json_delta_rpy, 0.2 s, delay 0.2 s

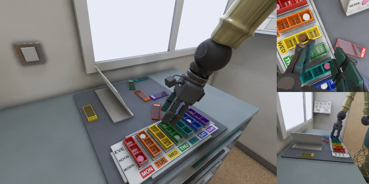R 579 -128 84, 27 17 -95, 55 -84 0, 46. Base. Camera 448 228 398, 52 -67 -53, -77 -64 4

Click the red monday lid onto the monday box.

{"arm": {"position": {"x": 14.7, "y": -9.1, "z": -0.9}, "rotation": {"roll": -3.2, "pitch": 2.8, "yaw": 16.3}}}
